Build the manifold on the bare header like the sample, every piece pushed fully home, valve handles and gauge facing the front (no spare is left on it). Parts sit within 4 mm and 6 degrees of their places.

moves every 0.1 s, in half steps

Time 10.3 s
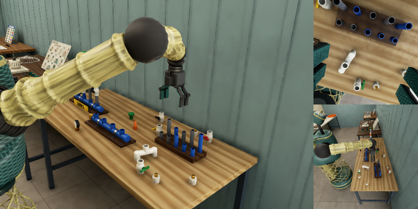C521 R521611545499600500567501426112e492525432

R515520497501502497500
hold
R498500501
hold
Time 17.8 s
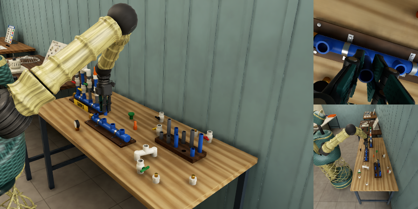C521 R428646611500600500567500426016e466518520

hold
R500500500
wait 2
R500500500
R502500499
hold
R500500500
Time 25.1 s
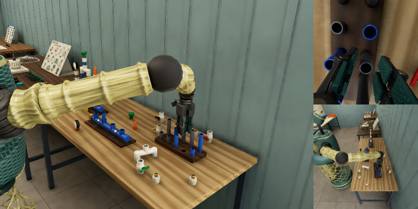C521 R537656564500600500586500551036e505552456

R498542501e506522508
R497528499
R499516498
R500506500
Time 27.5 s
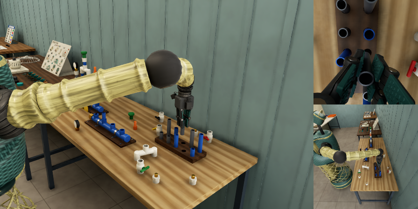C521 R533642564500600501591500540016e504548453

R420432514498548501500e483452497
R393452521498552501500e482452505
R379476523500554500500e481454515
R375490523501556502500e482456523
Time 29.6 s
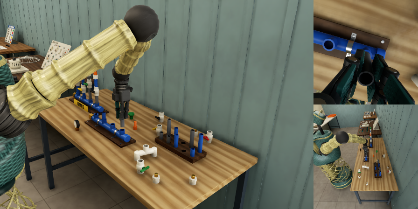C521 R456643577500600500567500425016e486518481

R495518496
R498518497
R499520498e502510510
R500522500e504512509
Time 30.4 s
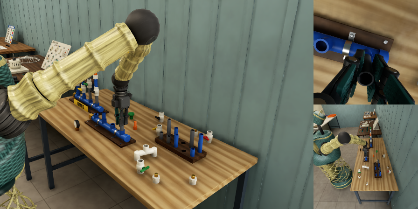C521 R456651576500600500567500425016e487521485

R499526498500500500500e502512510
hold
hold
R499516498
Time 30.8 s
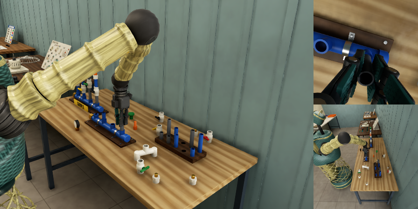C521 R456651576500600500566500425016e487521485

R499506498
hold
hold
R500500500500500500500
hold
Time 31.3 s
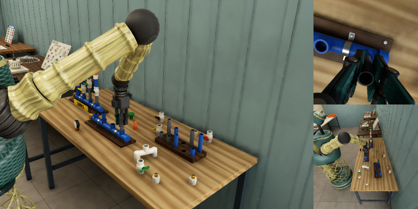C521 R456651576500600500566500425016e487521484

hold
hold
R500500500500500500520
hold
hold
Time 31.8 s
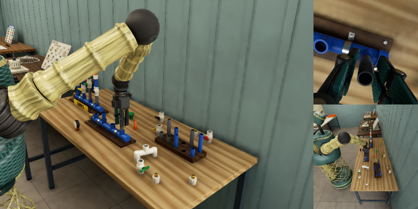C521 R456651576500600500566500425037e487521484

hold
hold
hold
R498486501
R497470499
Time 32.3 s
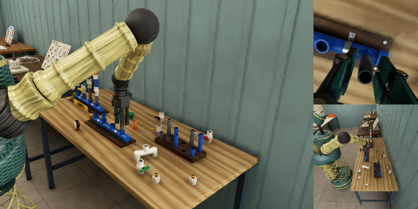C521 R456649576500600501566500425036e487520484

R497448499e493480476
R503432501500498500500e494480467
R522432500499486498500e503490459
R545444498499472498500
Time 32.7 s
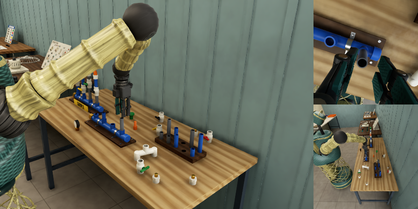C521 R459635576501600501572500431036e486517477

R577464498498460501500
R605478498498452501500e534540450
R617492497500448500500e537550455
R620500495500448500500e533550463
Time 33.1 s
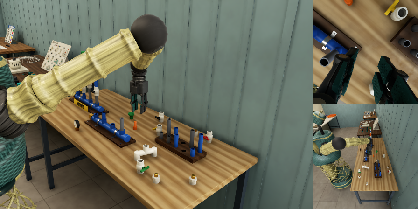C521 R482631576499600500592501461036e493524466

R620502495499448498500e528546471
R619506496501448497500e525546480
R620510497501448497500e523544487
R617518497499448498500e520546494
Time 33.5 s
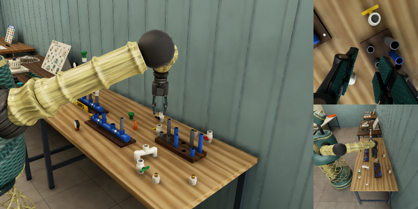C521 R508632574499600500600501500036e499535461

R608530498499450498500e518546502
R594540498501454497500e516542506
R568546499501462497500e515540507
R540548499501470497500
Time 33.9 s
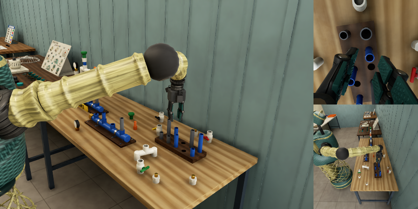C521 R526641574499600499595501531036e502545462

R518540502501480497500
R504526502501488497500
R498510501
hold
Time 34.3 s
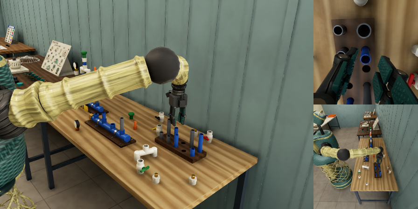C521 R528646574500600500592500539036e503548463

R498500501500500500500
hold
hold
R497508499
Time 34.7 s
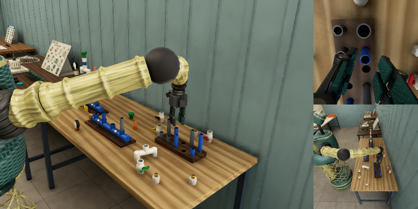C521 R528647574500600500592500539036e503548463

R496520501
R497538502
R498552501
R498552501e507526510
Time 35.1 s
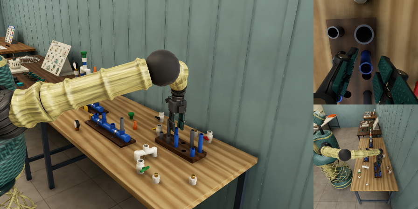C521 R527656574500600499592500539036e504550465

R498542501
R499528498
R497516499
R498506501
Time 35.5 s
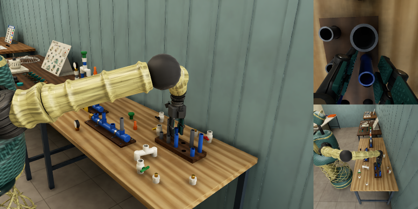C521 R527662574500600499592500539036e505554467

hold
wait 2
R499498498500500500463
hold
hold
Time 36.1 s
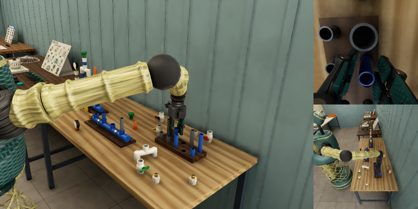C521 R527662574500600500592500539025e505554466

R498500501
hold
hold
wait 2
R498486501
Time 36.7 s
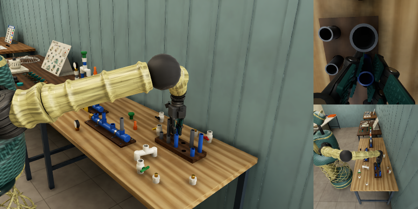C521 R527662574500600500592500539016e505554467

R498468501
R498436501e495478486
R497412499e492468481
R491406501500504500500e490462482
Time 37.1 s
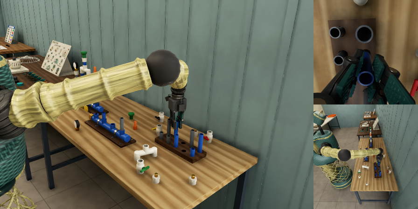C521 R527649574500600500592500539018e504549463

R478414500500510500500e489462488
R443434503498518501500e486460487
R407454506498526501500e484458494
R384470512500530500500e482456505
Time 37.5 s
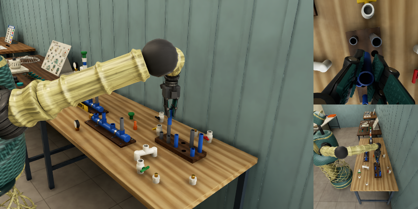C521 R516634575500600500597500526016e501540461

R373480517500532500500e481458515
R371488521498532501500e481462528
R371492528499532503500e478462542
R373494534501534502500e473460553
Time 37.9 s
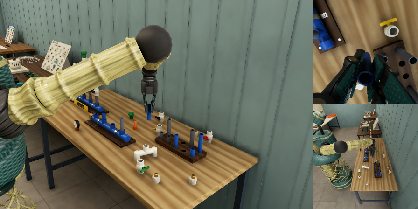C521 R488631579501600500600499502016e496531467

R374494539501534502500e468460563
R377494547501532502500e462462575
R379494554501532502500e458462583
R384494561499532503500e453466591
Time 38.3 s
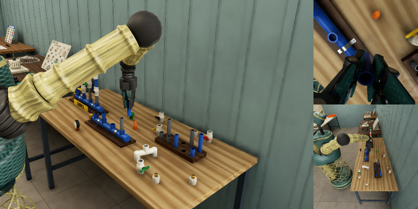C521 R461630589501600500597499477016e487521483

R386494567501532502500e447470595
R389496572500534500500e441474597
R393496577501534502500e435478599
R399496582501532502500e432482598
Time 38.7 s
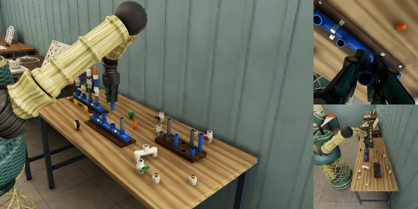C521 R437629604500600499588499453016e474515504

R404502586503532501500e429490598
R411514586503530501500e431502597
R420528582501530502500e434514592
R442540564501526502500e449522577
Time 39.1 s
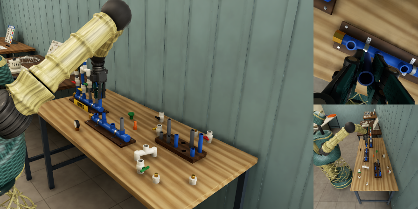C521 R417632622500600499575499434016e459515526

R465548544502520499500e465522556
R483542521503512501500
R495530506503506501500
hold
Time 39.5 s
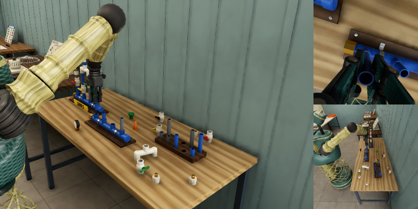C521 R412640628500600500567500426016e453519534

R502502499500502500500
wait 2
R500500500
hold
R500502500
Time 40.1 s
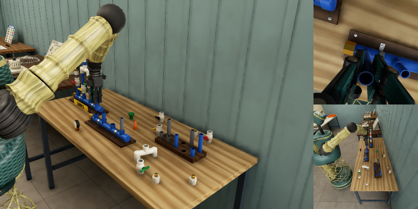C521 R412641628500600500567500425016e453519534

hold
hold
hold
R494508495
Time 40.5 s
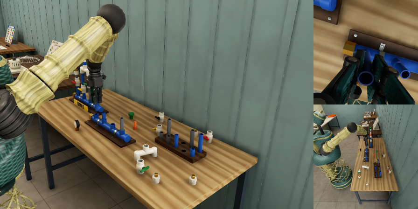C521 R412641628500600500567500425016e453519535

R492518491
R492520491
R494516495
R496516498
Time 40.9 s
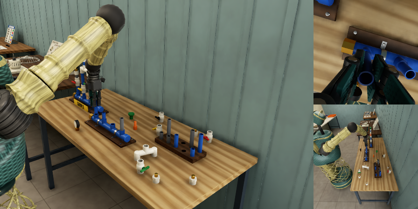C521 R410645627500600500567500425016e453519536

R498520501
R500522500e506516508
R500524500
R500528500
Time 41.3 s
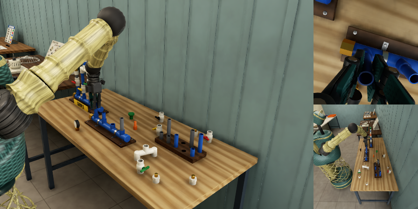C521 R410649627500600500567500425016e453522537

R500532500
R500534500
R500530500
hold
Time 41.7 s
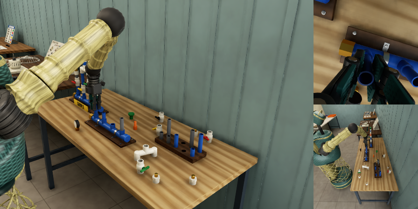C521 R410651627500600500567500425016e452523538

hold
R500518500
R500510500
R500508500
hold
R500506500
hold
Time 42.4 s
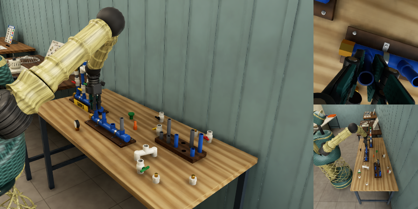C521 R410651627500600500567500425016e452522538

R500500500500500500500
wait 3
R500500500500500500520
hold
hold
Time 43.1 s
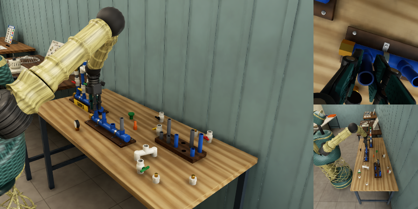C521 R410651627500600500567500425030e452522538

hold
hold
hold
R498486501
R498468501
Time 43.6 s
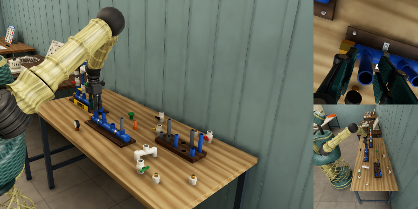C521 R410650627500600500567500425036e452521538

R500442500e501474477
R505426497e507470468
R530430487500502500500e519470458
R561446475500504500500e533476446
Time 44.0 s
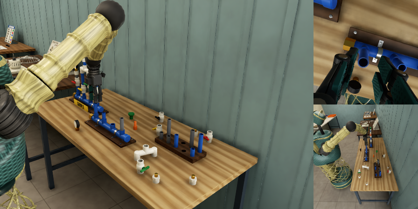C521 R413636626500600501566500425036e454515531

R591468463498506501500e549488437
R611482457498506501500e559498430
R618494452500506500500e560504429
R620500451499506498500e557508431
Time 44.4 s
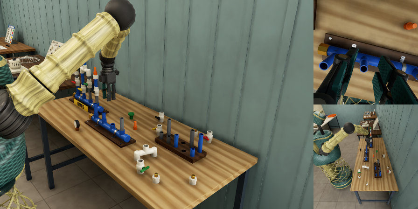C521 R436631617500600501563501422036e466514515

R621502453499506498500e554512434
R621502453500506500500e551514433
R621502453500506500500e548516435
R620502451499506498500e544518438
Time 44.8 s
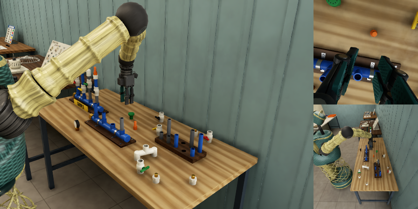C521 R463631606499600501559501419036e478517500

R618504452499506498500e541520440
R619504454499506498500e536520443
R621504453499506498500e533522446
R618504452499506498500e531524447
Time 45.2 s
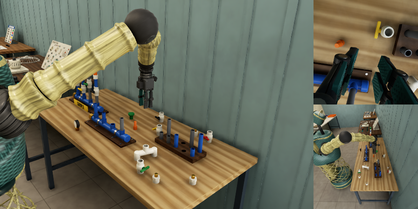C521 R489632596500600500555500417036e487522487

R615506455e529526453
R607512458499504498500e526528460
R588518466500506500500
R567524473
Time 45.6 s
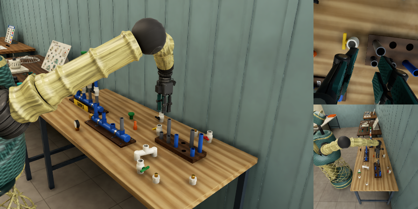C521 R513635586499600500552501415036e493528478

R540522484499502498500
R518518495
R504510499
hold
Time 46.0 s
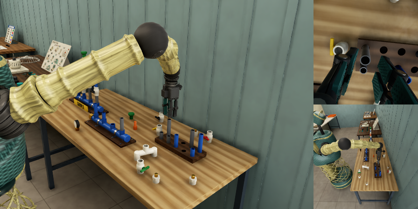C521 R519639584500600500552500414036e494531477

hold
hold
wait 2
R497498502
hold
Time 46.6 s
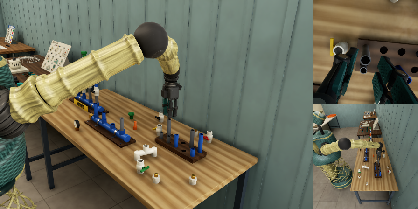C521 R518639584500600500552500414036e494531477

hold
hold
R499510498
R500522500
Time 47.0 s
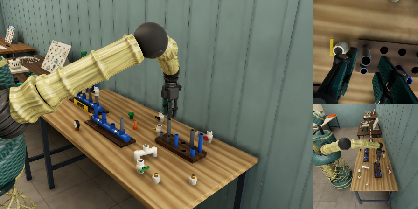C521 R518640584500600500552500414036e494531478

R500540500e510522508
R498554501e511528509
R500554500
R500544500
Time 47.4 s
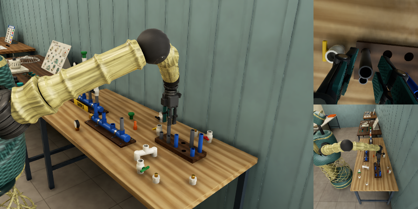C521 R519651584500600499551500414036e496536480

R498528501
R497516499
R498506501
hold
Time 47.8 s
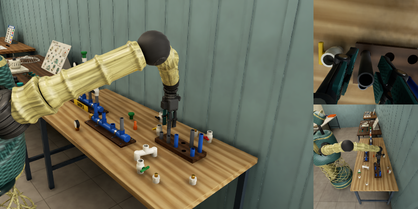C521 R518655584500600500552500414036e496537482

hold
hold
R499500498502500499463
hold
R500498500
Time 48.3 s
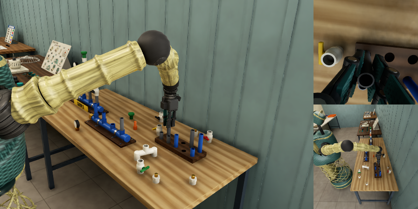C521 R518655584500600500552500414017e496537481

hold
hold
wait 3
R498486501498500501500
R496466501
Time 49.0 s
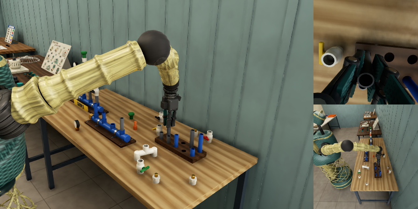C521 R518654584500600500551500414016e496537481

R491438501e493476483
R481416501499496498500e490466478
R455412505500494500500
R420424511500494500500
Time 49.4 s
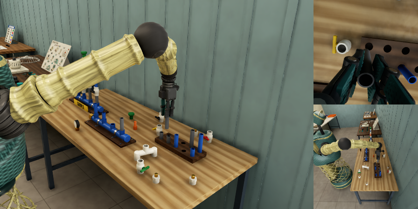C521 R513638585500600500554500416018e493529477

R393448514498492501500e472452502
R377466515498492501500e474460511
R372484516500492500500e474464518
R369492515501492502500e472466527
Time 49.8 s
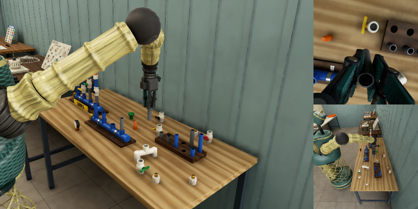C521 R488629588501600500558499419016e487519479

R368496516499492503500e471470535
R368496516498492501500e467472540
R372500516501492502500e466474543
R381506514501492502500e467478544
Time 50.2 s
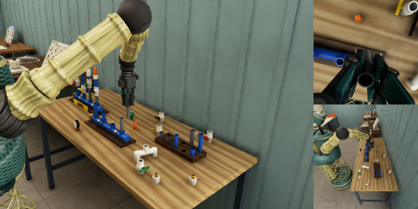C521 R460629591501600500563499423016e479512488

R400512511499494503500e472486544
R424520509499494503500e478494539
R454522507e488502528
R478520503e497506517
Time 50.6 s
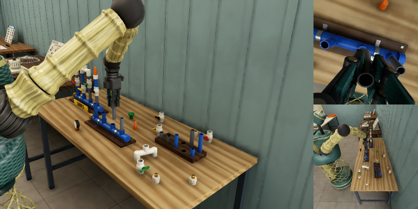C521 R443632593500600500566500425016e474509496

R493512500e502506506
Re501502502
hold
hold
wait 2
